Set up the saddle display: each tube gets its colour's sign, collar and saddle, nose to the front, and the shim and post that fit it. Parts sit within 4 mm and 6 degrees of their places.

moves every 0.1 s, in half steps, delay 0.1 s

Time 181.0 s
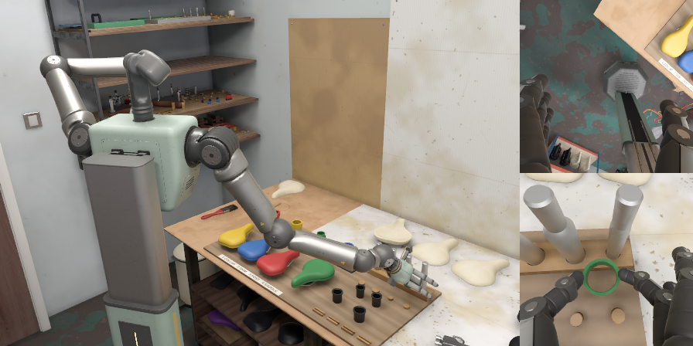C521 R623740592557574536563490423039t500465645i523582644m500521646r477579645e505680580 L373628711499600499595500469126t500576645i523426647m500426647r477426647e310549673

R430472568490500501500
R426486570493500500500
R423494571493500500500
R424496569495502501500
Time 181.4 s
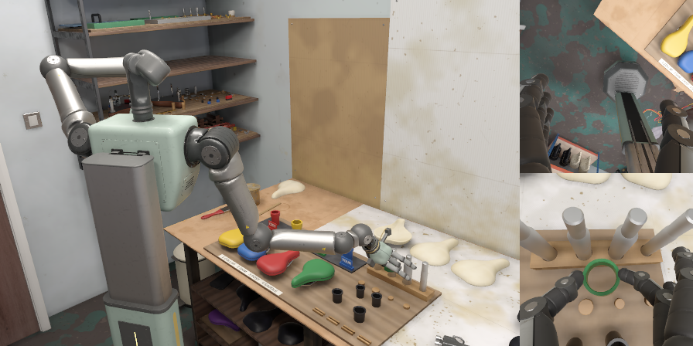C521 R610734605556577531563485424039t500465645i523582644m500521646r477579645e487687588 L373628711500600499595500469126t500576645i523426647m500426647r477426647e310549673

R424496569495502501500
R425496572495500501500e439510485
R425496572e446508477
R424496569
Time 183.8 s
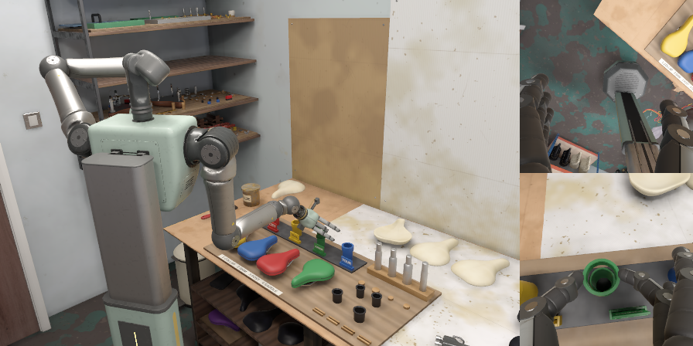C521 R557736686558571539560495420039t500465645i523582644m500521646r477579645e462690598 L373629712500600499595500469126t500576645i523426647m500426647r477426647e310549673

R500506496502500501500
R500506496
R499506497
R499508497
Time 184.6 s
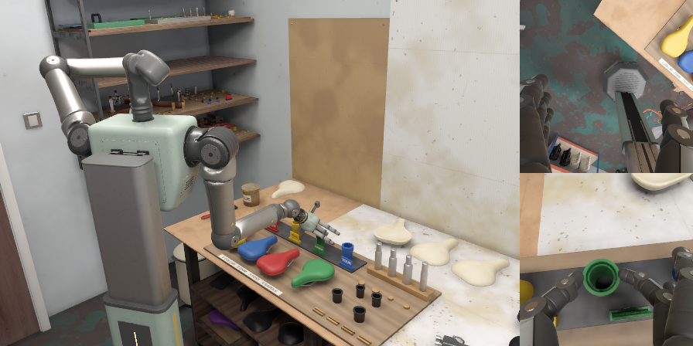C521 R557740685558571540560496420039t500465645i523582644m500521646r477579645e461690598 L373629712500600499595500469126t500576645i523426647m500426647r477426647e310549673

R499510497
hold
hold
hold
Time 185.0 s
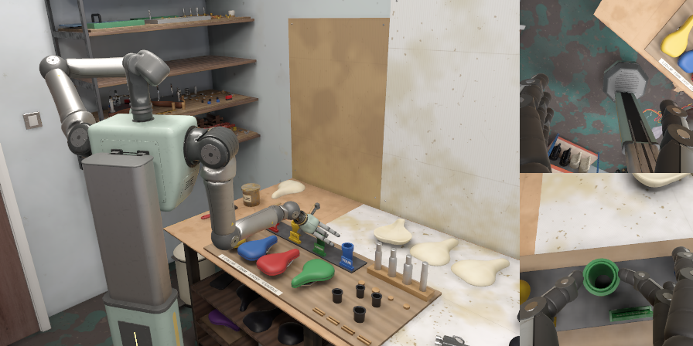C521 R557742685558571540560496420039t500465645i523582644m500521646r477579645e461690598 L373629711500600499595500469126t500576645i523426647m500426647r477426647e310549673

R497500501t500509499m500489497
R495500504t500501500m500498500
R495498504t500499500m500501500
R494498506
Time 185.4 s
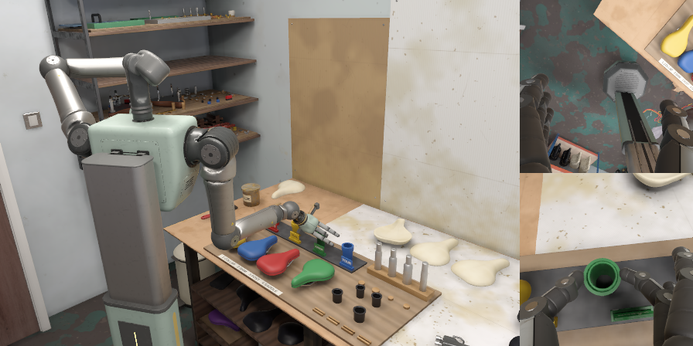C521 R556742686558571540560496420041t500465645i523582644m500524647r477579645e461690598 L373628711500600500595500469126t500576645i523426647m500426647r477426647e310549673

Rt500498500m500499499
Rt500498500m500498499
R499494502t500495500m500500499
R500484500t500492500i500509494m500507499r500511494
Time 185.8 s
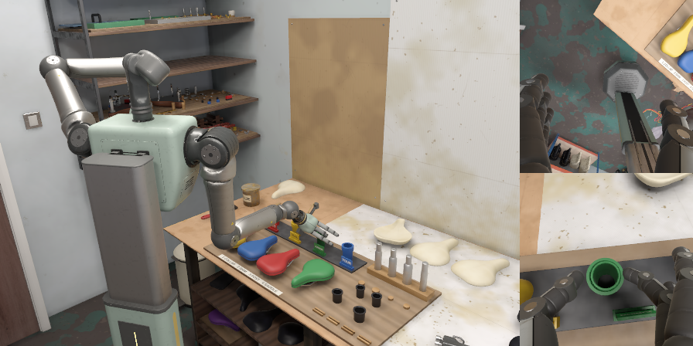C521 R556742686558571540560496420046t500464645i523582644m500527647r477579645e461690599 L373629711500600499595500469126t500576645i523426647m500426647r477426647e310549673

R504464493t500489500i500513492m500515499r500516491
R507446488t500493500i500513491m500515499r500516490
R506434490i500512491m500508500r500513491
R501428494t500499500i500509493m500502501r500509493e513500498
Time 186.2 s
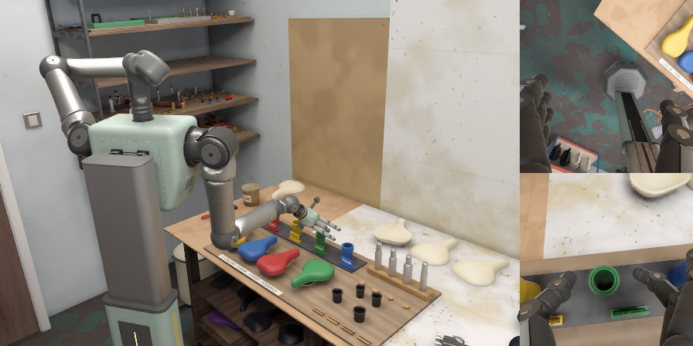C521 R556733686558571540560496420069t500454645i523594636m500541646r477594636e461690598 L373629712500600499595500469126t500576645i523426647m500426647r477426647e310549673

R499426497t500501500m500499501r500506495e519500500
R501426498t500502500i500503497e524500503
R501428498t500503500i500501499r500502498
R499432497t500503500i500501499
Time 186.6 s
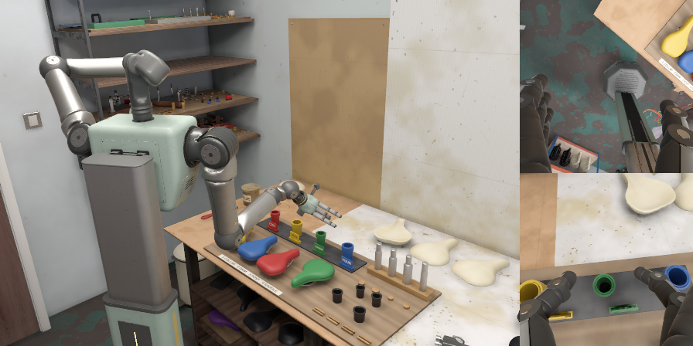C521 R557717685558571540560496420069t500455645i523601630m500541647r477601630e464690598 L373629711500600499595500469126t500576645i523426647m500426647r477426647e310549673

R498458499
R501484498
R501498498
hold
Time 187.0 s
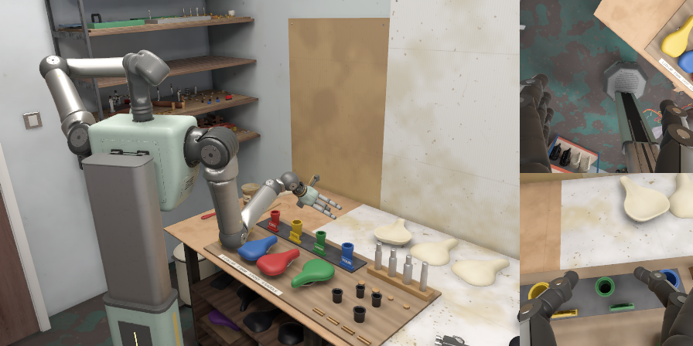C521 R557710685558571540560496420066t500457645i523602629m500541647r477602629e468690599 L373629711500600499595500469126t500576645i523426647m500426647r477426647e310549673

hold
hold
R502500497
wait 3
R500498496
R505502484500502504500e505500496
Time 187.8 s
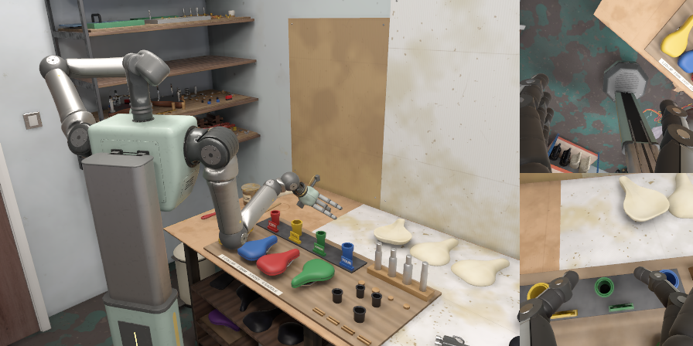C521 R557710685558571540560496420066t500457645i523602629m500541647r477602629e468690599 L373629711500600499595500469126t500576645i523426647m500426647r477426647e310549673

R512508463502506513500e506500490
R522512439502512520500e503502483
R527514411502518524500e504504477
R527514384501524531500e504504470
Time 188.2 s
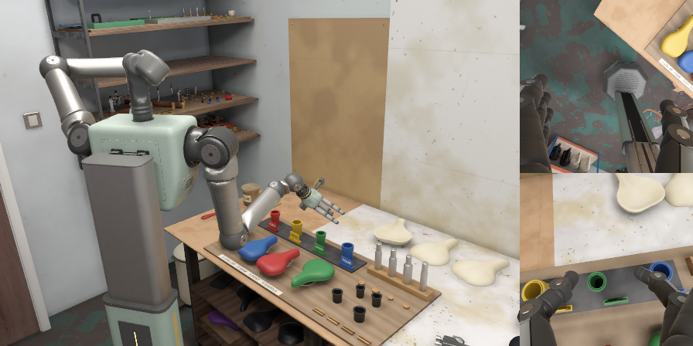C521 R559712678553576538556501417066t500457645i523602629m500541647r477602629e468690596 L373629712500600499595500469126t500576645i523426647m500426647r477426647e310549673

R524512361498528531500e503504463
R520508340495532532500e504502458
R510502329491536532500e506502455
R501494324486540531500e508500451
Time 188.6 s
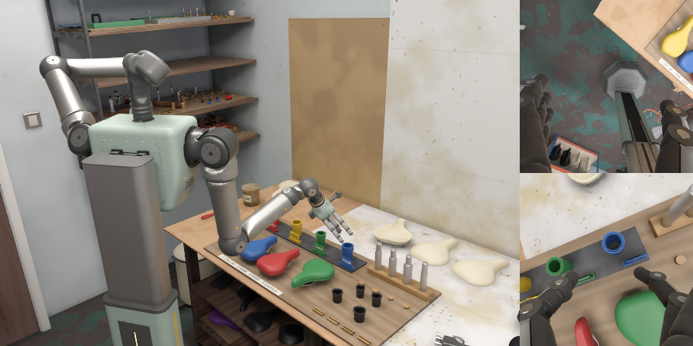C521 R564715648541587526536511407066t500457645i523602629m500541647r477602629e468691588 L373629711500600499595500469126t500576645i523426647m500426647r477426647e310549673

R492486328484540528500e507498453
R482482341482536522500e505498456
R477480361483532518500e505498461
R480482393485528514500e505498468
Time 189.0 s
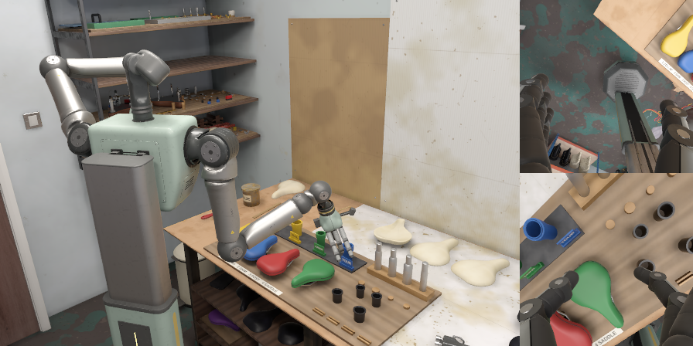C521 R562712610527596506506505400066t500457645i523602629m500541647r477602629e468691579 L373628711500600500595500469126t500576645i523426647m500426647r477426647e310549673

R485486426488520509500e506498478
R493492465
R497496489497502501500
hold
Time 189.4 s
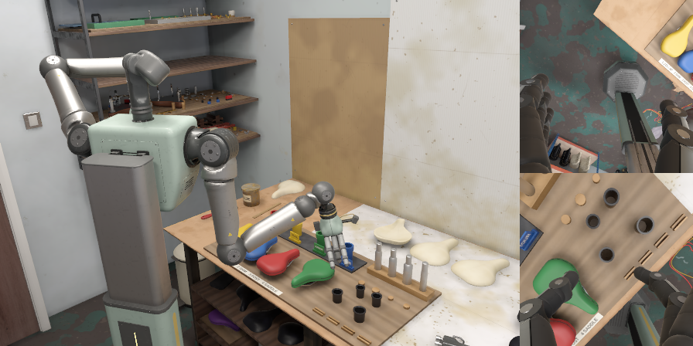C521 R559710593521598495491497400066t500457645i523602629m500541647r477602629e468691575 L373628711500600500595500469126t500576645i523426647m500426647r477426647e310549673

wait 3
R498500499
hold
hold
R498540499501500503500t500501500m500499500
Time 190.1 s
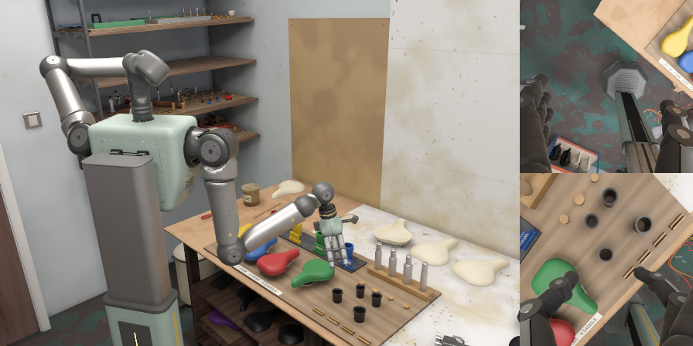C521 R559710593520598494491496401066t500457645i523602629m500541647r477602629e468691574 L373629711500600499595500469126t500576645i523426647m500426647r477426647e310549673

R498582499501500505500t500505500m500495500
R499598497500500507500
R499598497500500507500t500505500m500495500
R499596497501500505500t500505500m500496500
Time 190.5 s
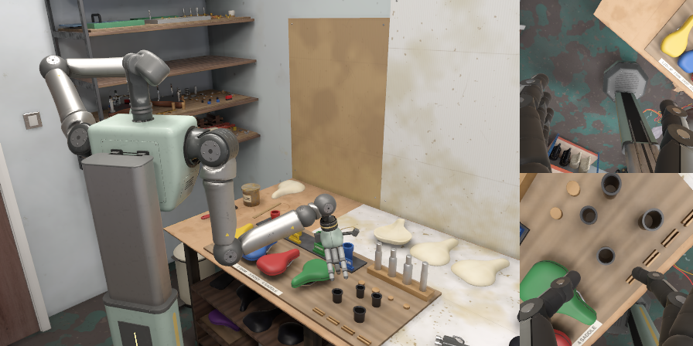C521 R558724593517598494491496401060t500460645i523602629m500538647r477602629e465691574 L373629711500600499595500469126t500576645i523426647m500426647r477426647e310549673

R499594497501500505500t500506499i500499501m500490498r500499501
R499580497t500501500i500501500m500499500r500501500
R498564499t500503500m500496500r500500501
R498544499t500500501m500503501r500501500
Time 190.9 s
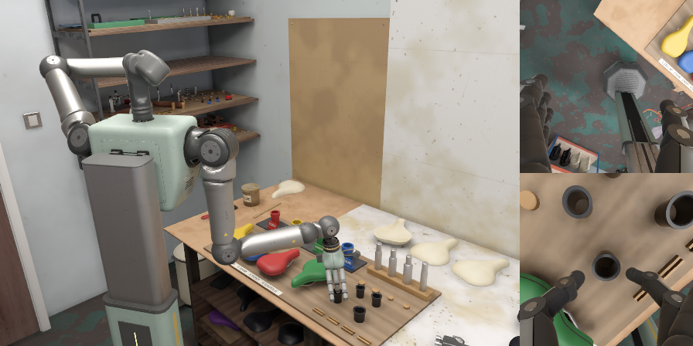C521 R558745593512599495491496401048t500465645i523602629m500531646r477602629e463691576 L373629711500600499595500469126t500576645i523426647m500426647r477426647e310549673

R499522497
R499508497
hold
hold
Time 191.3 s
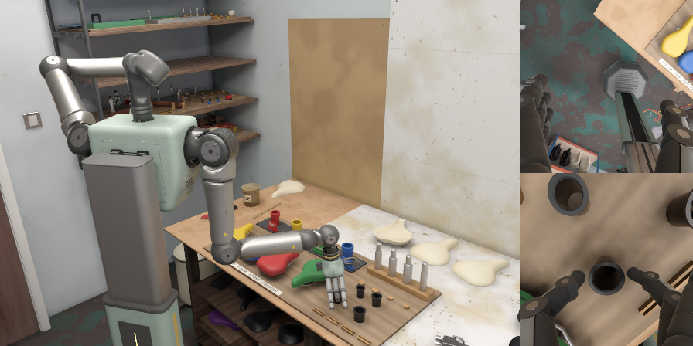C521 R558751593513599495491496401051t500465645i523601630m500533647r477603629e463691577 L373629711500600499595500469126t500576645i523426647m500426647r477426647e310549673

Rt500502500m500498500
Rt500506500m500495500
Rm500495500
Rt500506500m500495500
Rt500506500m500495500
Rt500506500m500495500
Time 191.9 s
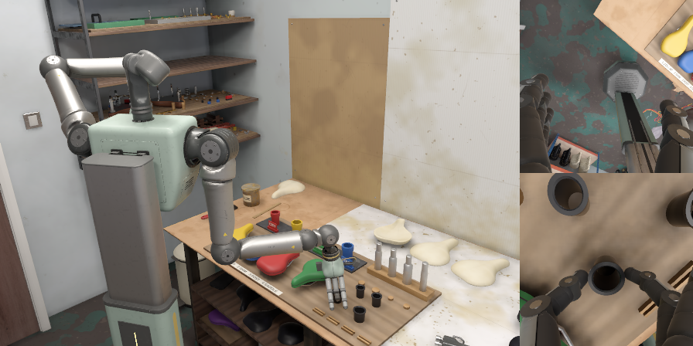C521 R558751593513599495491496401041t500470646i523601630m500529647r477603629e463691577 L373629711500600499595500469126t500576645i523426647m500426647r477426647e310549673

Rt500507500m500495500
Rt500506500m500495500
Rt500506498i500501499m500492498r500499501
Rt500516494i500498501m500475491r500495504
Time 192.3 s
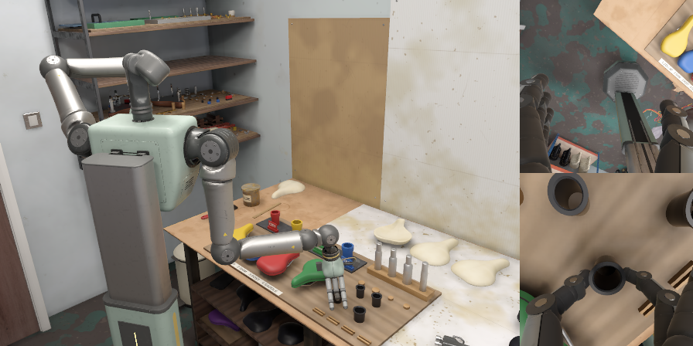C521 R558751593513599495491496401032t500475646i523601630m500525647r477603629e463691576 L373629711500600499595500469126t500576645i523426647m500426647r477426647e310549673

Rt500525489i500495504m500462481r500494505
Rt500527487i500494505m500458477r500494505
Rt500528487i500495504m500458477r500494505
Ri500496503r500494505
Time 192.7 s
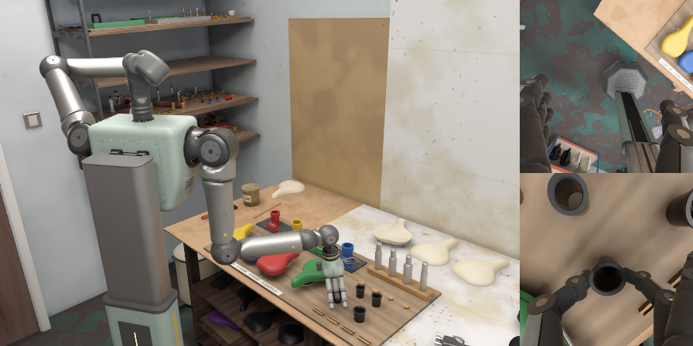C521 R558751593513599495491496401028t500478645i523594636m500523646r477598633e463691576 L373629711500600499595500469126t500576645i523426647m500426647r477426647e310549673

Rr500493505
Ri500497502r500493504
hold
R498496499r500495503
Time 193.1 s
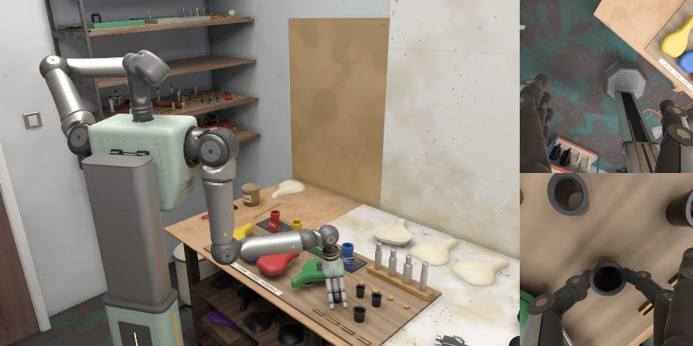C521 R558751593513599495491496401028t500478645i523590639m500523646r477589639e463691577 L373629711500600499595500469126t500576645i523426647m500426647r477426647e310549673

R498476499i500499501r500493504
R499454502
R504434514
R511422529
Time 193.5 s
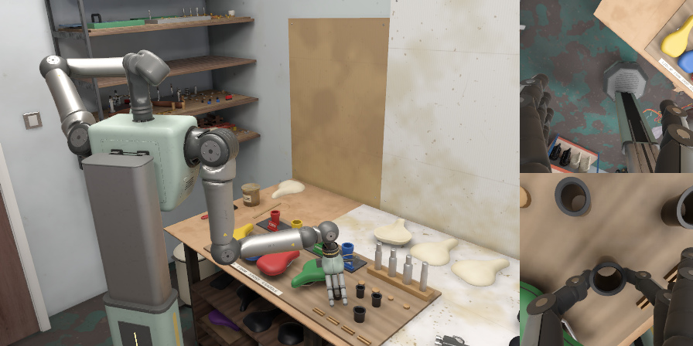C521 R558746593513599495491496401028t500478645i523589640m500523646r477582643e463691576 L373629711500600499595500469126t500576645i523426647m500426647r477426647e310549673

R518428552r500498501
R524444574e555498514
R528464586
R530478592
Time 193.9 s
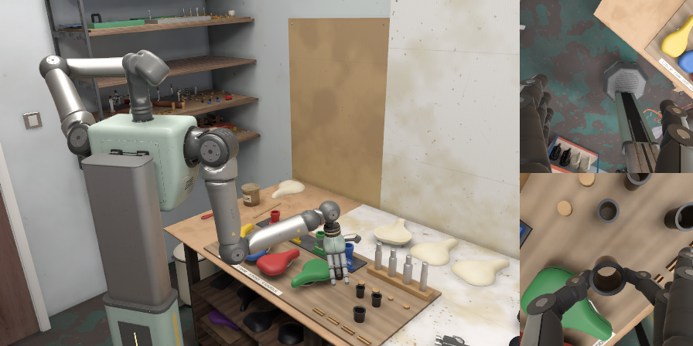C521 R562731604513599494491496401028t500478645i523587641m500523646r477580644e471691576 L373628711500600500595500469126t500576645i523426647m500426647r477426647e310549673

R530488594
R530492594500498500500
R530492594
R530492594
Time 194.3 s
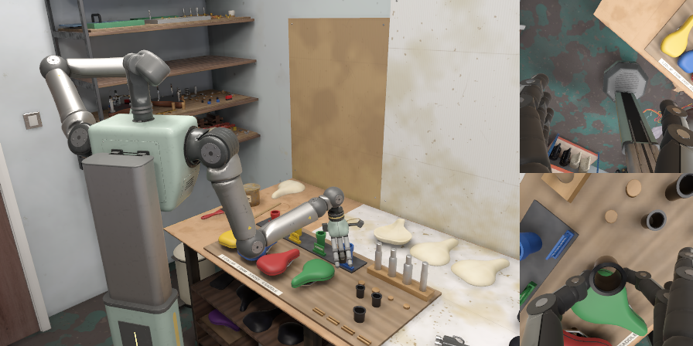C521 R569729625513599494491495401028t500478645i523587641m500523646r477580645e485688583 L373629711500600499595500469126t500576645i523426647m500426647r477426647e310549673

R528496593
R528498593
R526500582
R523502572
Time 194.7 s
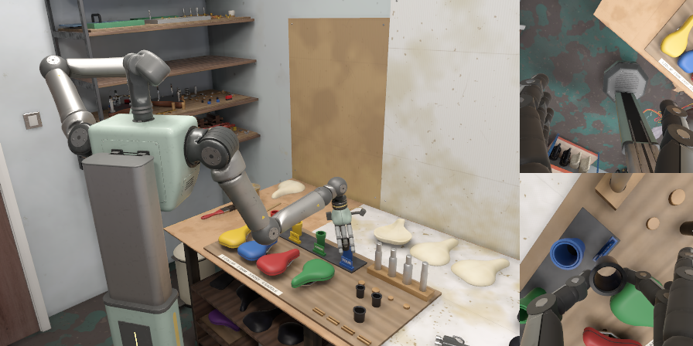C521 R575728646512599493491494401028t500478645i523587641m500523646r477580645e497683595 L373629711500600500595500469126t500576645i523426647m500426647r477426647e310549673

R516508551501500498500
R510510534
R503506515500500500500
hold
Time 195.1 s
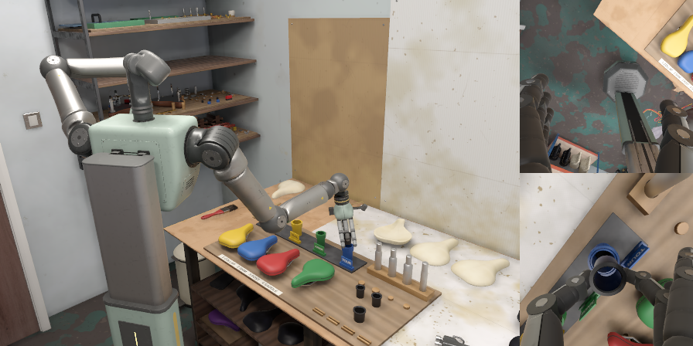C521 R580730659513599493491494401028t500478645i523587641m500523646r477580645e503678604 L373629712500600499595500469126t500576645i523426647m500426647r477426647e310549673

R498498499
hold
R498500499
R500502496
R503506495
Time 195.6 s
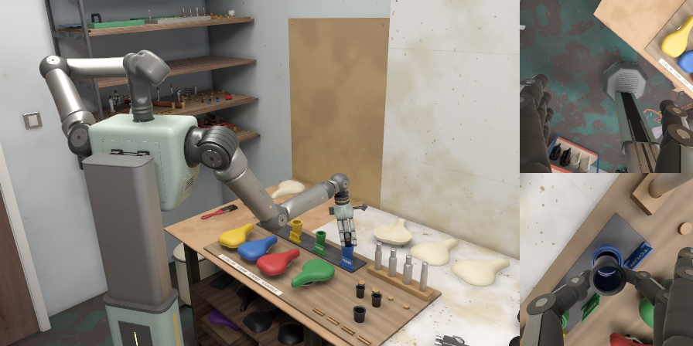C521 R580730660513599493491494401028t500478645i523587641m500523646r477580645e504678605 L373628711500600500595500469126t500576645i523426647m500426647r477426647e310549673

R500508496
R499508497
R498508499
R498508499
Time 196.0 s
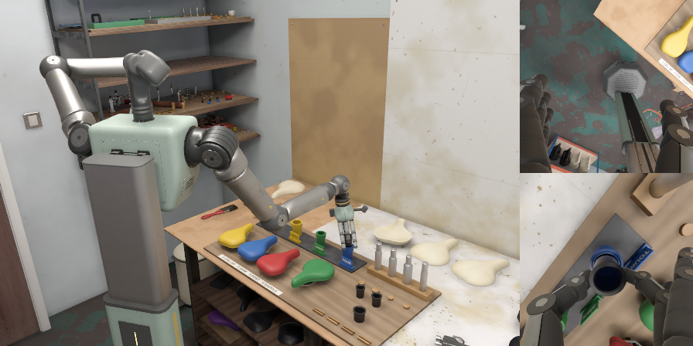C521 R580733659513599493491494401028t500478645i523587641m500523646r477580645e504678605 L373628711500600499595500469126t500576645i523426647m500426647r477426647e310549673

R498510499
R499510497
R498510499
R498510499
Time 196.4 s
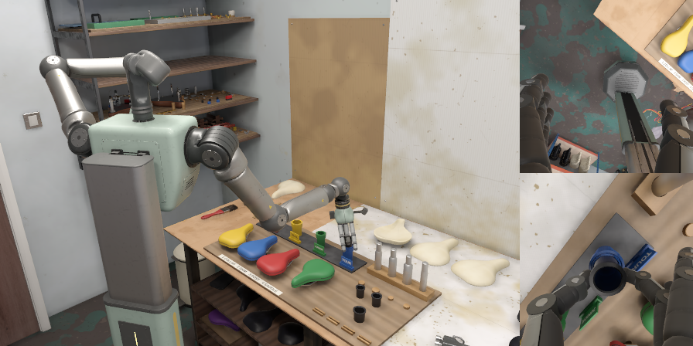C521 R580735659513599493491494401028t500478645i523587641m500523646r477580645e503678605 L373628711500600500595500469126t500576645i523426647m500426647r477426647e310549673

R498510499
R498508499
R498506499
hold
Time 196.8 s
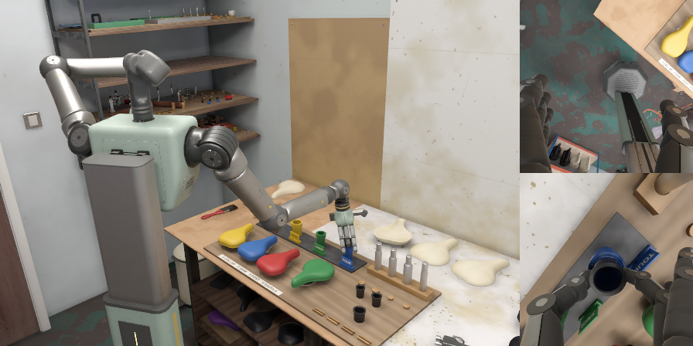C521 R580737659513599493491494401028t500478644i523587641m500523646r477580645e503678605 L373628711500600500595500469126t500576645i523426647m500426647r477426647e310549673

R499498497t500527488m500457476r500499500
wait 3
Rt500515495m500474490r500499500
Rt500501500i500501500m500497500r500500501
R498498496t500499500m500501500r500501500
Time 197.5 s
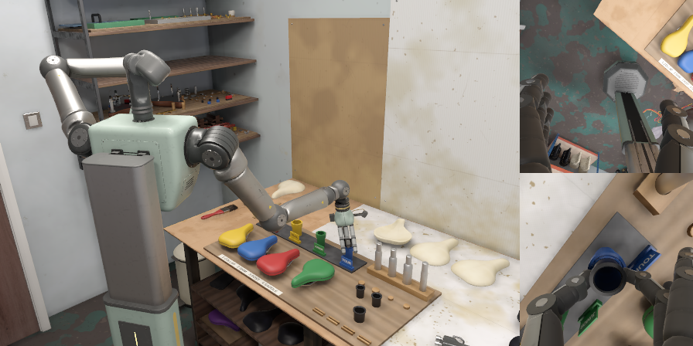C521 R580738659513599493491494401028t500478645i523587641m500523647r477578645e503678605 L373628711500600499595500469126t500576645i523426647m500426647r477426647e310549673

hold
Rt500500499r500499500
Rt500500499i500499501m500500499
Rt500496500i500500501m500504500
Rt500491500i500507495m500508500r500512493
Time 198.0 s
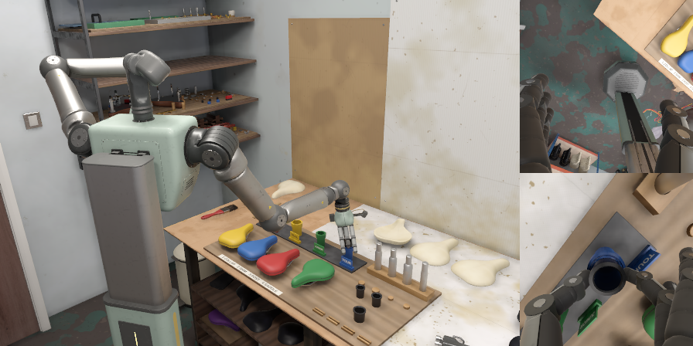C521 R580738659513599493491494401033t500475645i523588641m500525647r477578645e503678605 L373629711500600499595500469126t500576645i523426647m500426647r477426647e310549673

Rm500506500r500516491
Rt500495500i500512491m500502500r500516490
Rr500514490
Ri500506495
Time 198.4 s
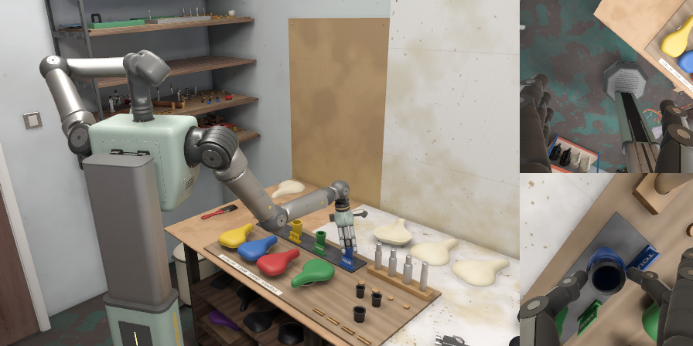C521 R580738659513599493491494401046t500468645i523591639m500532647r477590639e503678605 L373628711500600500595500469126t500576645i523426647m500426647r477426647e310549673

Ri500504496r500506495
Ri500504496r500503497
R499496497
R499494497
